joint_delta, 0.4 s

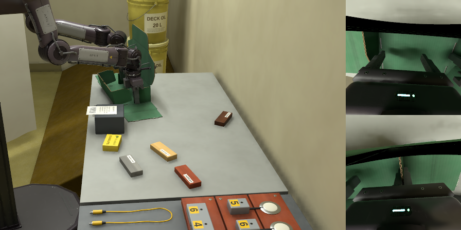R joints 9 2 -14 72 -9 -74 29, 494 -151 16, 10 -1 -99, -11 -99 0, 3. L joints 17 -4 -29 65 -4 -74 26, 513 16 46, 15 -2 -99, -12 -99 0, 100. Torso joints 903. Base. Camera -217 -1753 776, 44 79 -43, 88 -48 3

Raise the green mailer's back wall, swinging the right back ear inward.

R510497501467501515499501 L429560515701493447490446 B500500500
